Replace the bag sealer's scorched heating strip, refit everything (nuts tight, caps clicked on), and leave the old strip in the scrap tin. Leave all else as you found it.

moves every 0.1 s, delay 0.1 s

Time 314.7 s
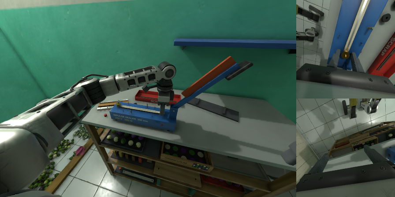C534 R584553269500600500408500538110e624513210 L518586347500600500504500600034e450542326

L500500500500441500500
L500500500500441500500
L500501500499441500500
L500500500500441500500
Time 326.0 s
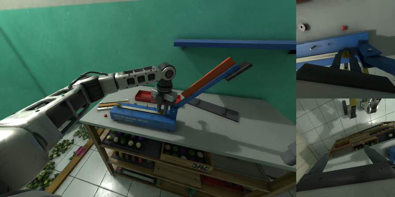C534 R584554269500600500408500538110e624513210 L518587347500600500579500439024e449540326

hold
L500500500
L500495500500497500500
L500486500500491500500
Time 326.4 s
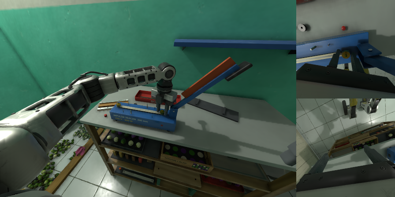C534 R584554269500600500408500538110e624513210 L518587347500600500579500439034e450540326

L498479501500485500500
L493477503500482500500
L483480509500478500495
L468487516500472500500
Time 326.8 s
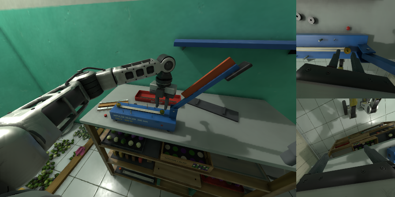C534 R584554269500600500408500538110e624513210 L516578348501600500591500458030e449537326

L458494521500468500500
L454498524500466501500e467497496
L454500524500465501500
L454501524500465500500
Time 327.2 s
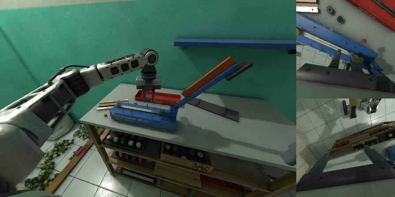C534 R584553268500600500408500538110e624513210 L498575358500600500600500505029e437535325

L453503524500465500500
L453507524500465500500
L454510524500465500500
L455513524500465500500
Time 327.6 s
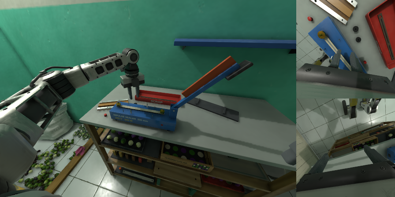C534 R584553269500600500408500538110e624513210 L478576368500600500584500555029e425535322

L456515523500465500500
L457517523500465501500e487503493
L457519522500465501500e492502497
L457520523500465500500e494503497
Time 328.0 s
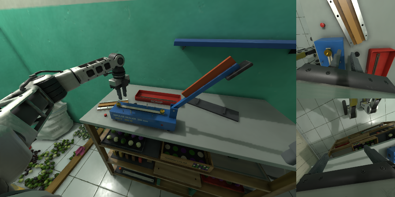C534 R584553269500600500408500538110e624513210 L459584378500600500545500589029e419538320

L458521522500466500500
L461521520501468500500
L471521515501473501500
L484520508500480501500
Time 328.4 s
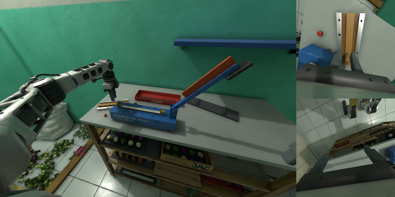C534 R584553269500600500408500538110e624513210 L442592387500600500497500600029e418540319

L495515503500488500500
hold
L500501500
hold
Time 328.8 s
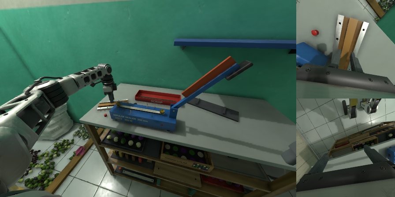C534 R584553269500600500408500538110e624513210 L440597388500600500482500598029e419542319

hold
hold
hold
L501500500
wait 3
L501503500
L501507500
L501513500
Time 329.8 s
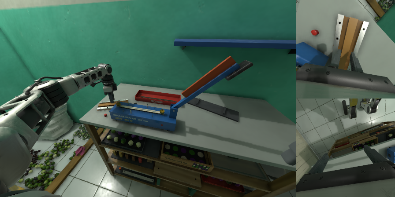C534 R584553269500600500408500538110e624513210 L440598388500600500482500598029e419542319

L500516500
L500513499
L500508500
hold
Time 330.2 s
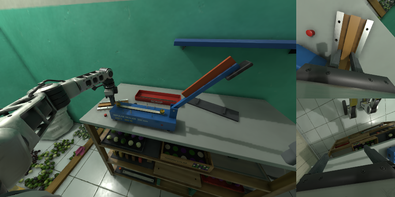C534 R584553269500600500408500538110e624513210 L440604388500600500482500598029e419545319

L500501500
hold
hold
L499500500500500500489
hold
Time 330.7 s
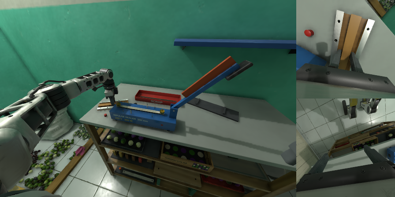C534 R584553269500600500408500538110e624513210 L440604388500600500482500598029e419545319

L500500500
hold
L500495500500500500493
L501486500500501500504
L508475502500503500500
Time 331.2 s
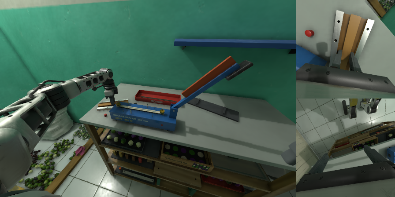C534 R584553269500600500408500538110e624513209 L440603388500600500482500598023e419545319

L520467506500505500500
L532466507500507501500
L540468506500508500500
L543471500500509500500e523486507
